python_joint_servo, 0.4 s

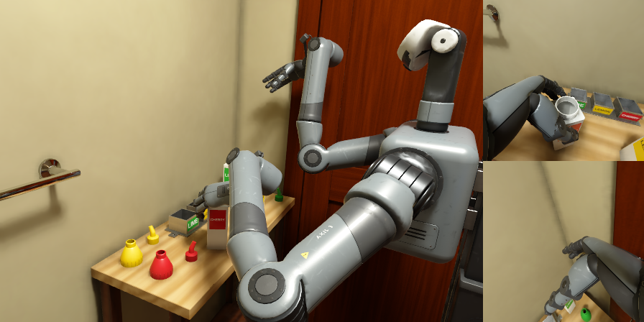R joints 73 -9 26 114 -26 -114 49, 580 -245 454, 61 51 -61, 63 -77 -1, 96, tips 17 -13 122, 29 106 123, 6 107 125, -18 107 121. L joints 22 59 -19 131 -147 74 -78, 531 123 129, 38 -53 -76, -81 -58 0, 70, tips 17 -3 124, 28 -90 125, 6 -90 125, -17 -91 121. Torso joints 616. Base. Camera 17 837 521, 51 -82 -28, -84 -54 4
right.servo_j([1.269, -0.152, 0.458, 1.995, -0.457, -1.987, 0.852])
right.gripper.move(0.096)
right.move_thumb(0.017, -0.013, 0.122)
right.move_index(0.029, 0.106, 0.123)
right.move_middle(0.006, 0.107, 0.125)
right.move_ring(-0.018, 0.107, 0.121)
left.servo_j([0.379, 1.037, -0.328, 2.285, -2.574, 1.296, -1.356])
left.gripper.move(0.070)
left.move_thumb(0.017, -0.003, 0.124)
left.move_index(0.028, -0.090, 0.125)
left.move_middle(0.006, -0.090, 0.125)
left.move_ring(-0.017, -0.091, 0.121)
torso.move(0.616)
base.move(0.000, 0.000, 0.000)

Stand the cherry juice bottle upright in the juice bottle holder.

left.servo_j([0.386, 1.012, -0.367, 2.266, -2.614, 1.285, -1.348])
left.move_thumb(0.017, -0.004, 0.123)
left.move_index(0.027, -0.090, 0.126)
left.move_ring(-0.017, -0.090, 0.121)
